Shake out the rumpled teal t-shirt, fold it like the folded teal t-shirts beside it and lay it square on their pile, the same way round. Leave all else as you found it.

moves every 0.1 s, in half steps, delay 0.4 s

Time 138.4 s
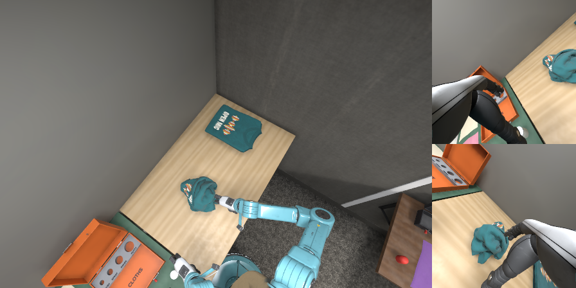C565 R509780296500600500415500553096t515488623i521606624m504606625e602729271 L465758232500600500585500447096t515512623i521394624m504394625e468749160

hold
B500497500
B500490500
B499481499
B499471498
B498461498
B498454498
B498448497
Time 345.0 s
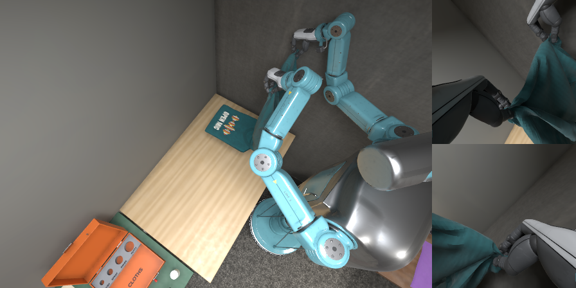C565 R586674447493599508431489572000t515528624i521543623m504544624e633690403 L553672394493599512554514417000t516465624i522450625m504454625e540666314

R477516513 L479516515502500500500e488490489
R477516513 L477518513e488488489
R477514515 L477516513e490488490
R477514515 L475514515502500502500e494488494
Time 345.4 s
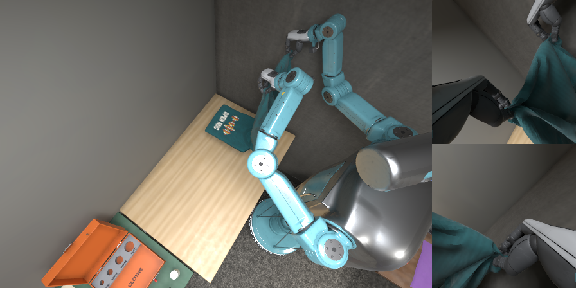C565 R581677450493600507431490572000t515528624i521543623m504544624e631690403 L548675397492599512554515417000t516465624i522450625m504454625e537664312

R477514515 L477512515e496486494
R475514515 L477514515e496490492
R475514515 L475514515502500500500e498488496
R475514515500500500500 L475512515504500502500e496492494
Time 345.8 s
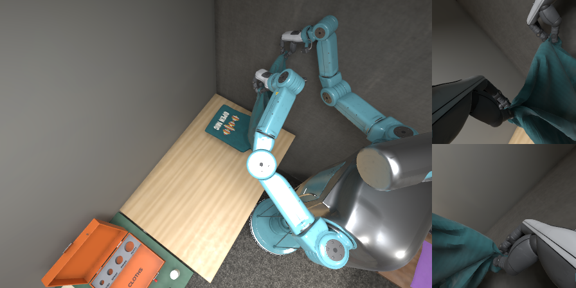C565 R576681453493600507431491572000t515528624i521543623m504544624e630690402 L543679400492599513554515417000t516465624i522450625m504454625e535661310

R475514515 L475514515e498490494
R475514515 L477516515e502490496
R477518515 L477518515504502502500e498494498
R479522515 L479522513506504502500e492500496
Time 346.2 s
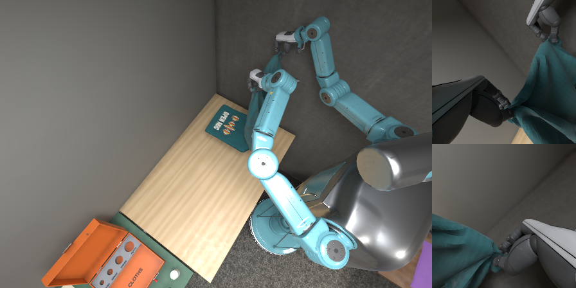C565 R571684456493600506431491572000t515528624i521543623m504544624e627688401 L538682404491599514553517417000t516465624i522450625m504454625e534659309

R479524513 L477524513506502502500e492508496
R477524513502500500500 L477524513506502502500e494514500
R477522513 L479524513504504502500
R479524513 L479524513504504504500
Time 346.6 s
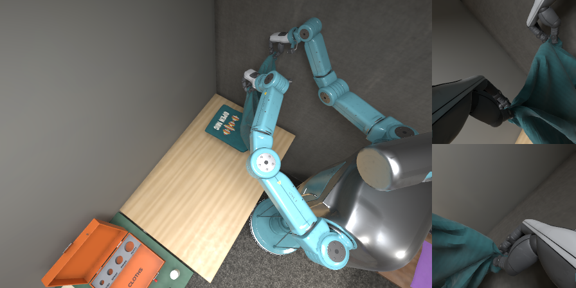C565 R566687459494600506431491572000t515528624i521543623m504544624e625686400 L533685407489598516553520417000t517465624i522450626m504454625e534657308

R479524513502500502500 L479524513506502504500
R479524513 L479526513506502502500
R479524513 L479524511506504502500
R479522513 L479524511
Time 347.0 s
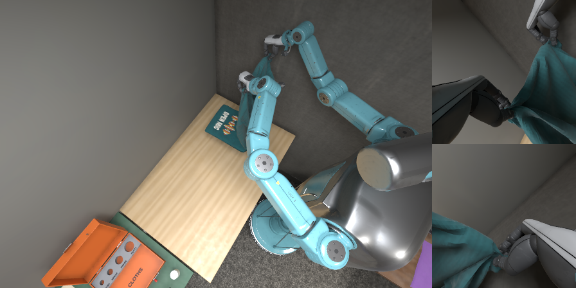C565 R561693462494600507431491572000t515528624i521543623m504544624e623686399 L528691410488597520550523417000t517465624i522450626m504454625e533659308

R486514507 L486514507504502502500
hold
hold
hold
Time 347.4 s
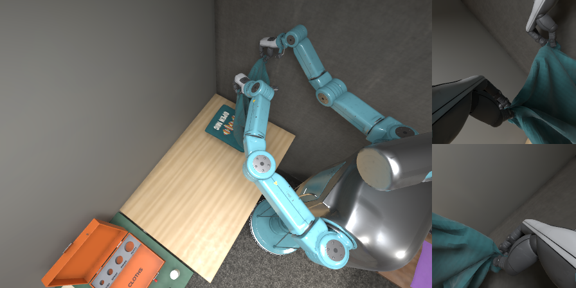C565 R556698465493599508431490572000t515528624i521543623m504544624e621684398 L524696413486596524548528417000t517465624i522450626m504454625e532663308

hold
L500500500
hold
hold
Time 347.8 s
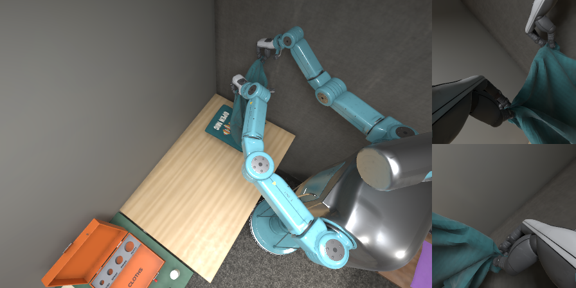C565 R554700466493599508431489572000t515528624i521543623m504544624e620683398 L522698414486596526547530417000t517465624i522450626m504454625e532665308

hold
hold
hold
hold
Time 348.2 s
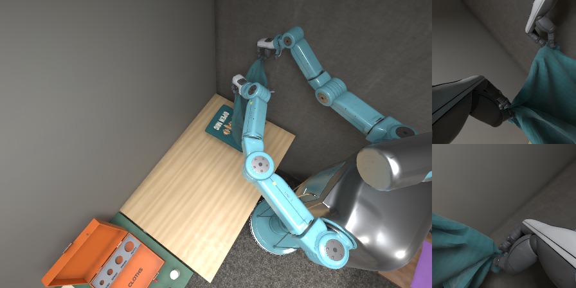C565 R554700466493599508431489572000t515528624i521543623m504544624e620683398 L522698414486596526547530417000t517465624i522450626m504454625e532665308

hold
hold
hold
hold
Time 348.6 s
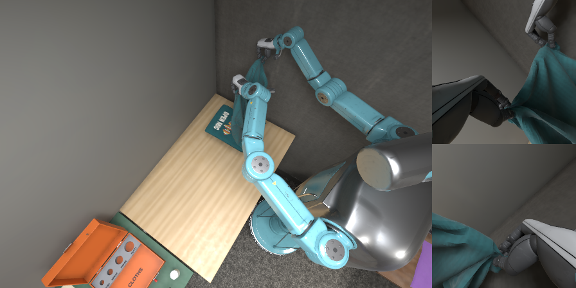C565 R554700466493599508431489572000t515528624i521543623m504544624e620683398 L522698414486596526547530417000t517465624i522450626m504454625e532665308

hold
hold
hold
hold
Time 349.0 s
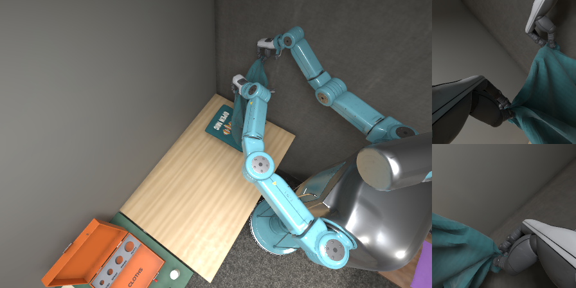C565 R555700466493599508431489572000t515528624i521543623m504544624e620683398 L522698414486596526547530417000t517465624i522450626m504454625e532665308

hold
hold
hold
B501500500
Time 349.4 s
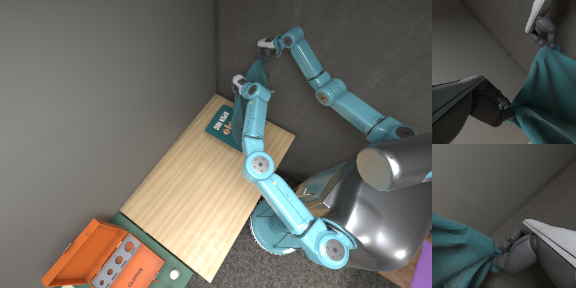C565 R554700466493599508431489572000t515528624i521543623m504544624e620683398 L522698414486596526547530417000t517465624i522450626m504454625e532665308

B509502500
B522504500
B531506500
B529506500
B517504500
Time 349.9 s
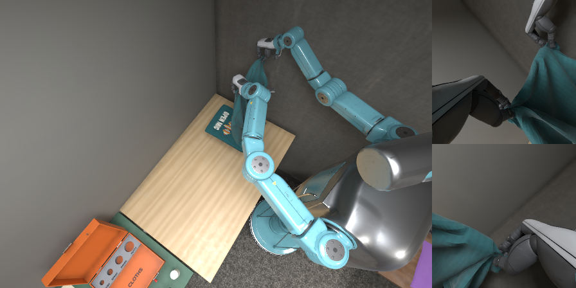C565 R554700466493599508431489572000t515528624i521543623m504544624e620683398 L522698414486596526547530417000t517465624i522450626m504454625e532665308

hold
L517490489500500502500
hold
hold
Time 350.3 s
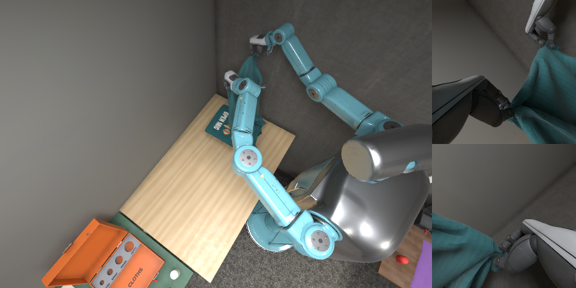C565 R542701474493599507431490572000t515528624i521543623m504544624e609683405 L510699422486596526547529417000t517465624i522450626m504454625e521665315

hold
hold
hold
hold
